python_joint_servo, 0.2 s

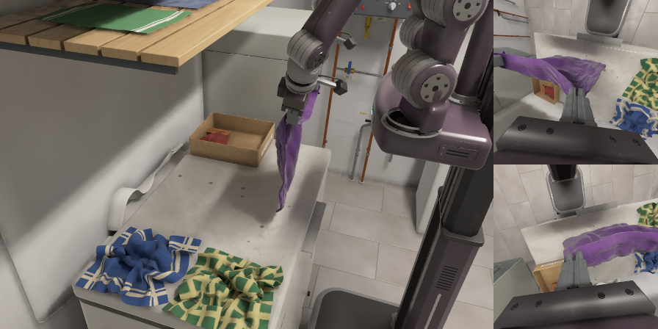R joints -26 17 1 131 9 30 18, 331 -41 360, 0 8 -100, 0 100 8, 4. L joints 25 -7 37 120 43 41 -60, 331 205 365, 16 -42 -89, 3 91 -42, 4. Torso joints 929. Base. Camera 138 1098 812, 28 -79 -54, -94 -34 2
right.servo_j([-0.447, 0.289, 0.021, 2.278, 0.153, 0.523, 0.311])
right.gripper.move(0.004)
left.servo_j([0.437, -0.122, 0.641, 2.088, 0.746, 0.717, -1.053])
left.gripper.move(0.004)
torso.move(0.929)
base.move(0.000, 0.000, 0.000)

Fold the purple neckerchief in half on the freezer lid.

right.servo_j([-0.489, 0.264, 0.054, 2.313, 0.166, 0.479, 0.335])
right.gripper.move(0.003)
left.servo_j([0.492, -0.098, 0.599, 2.152, 0.743, 0.711, -1.119])
left.gripper.move(0.006)
torso.move(0.931)
